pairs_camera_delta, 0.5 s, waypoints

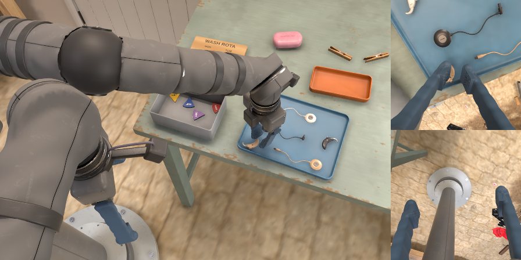R -125 110 592, 10 48 87, 24 84 -49, 124. L 169 19 908, 12 49 86, 53 70 -47, 17. Camera 858, -10 -48 -87

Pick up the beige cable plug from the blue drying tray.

L: position x=+18 y=+6 z=-7 rotation rx=+1.7 ry=+13.7 rz=+18.1 grip=-3
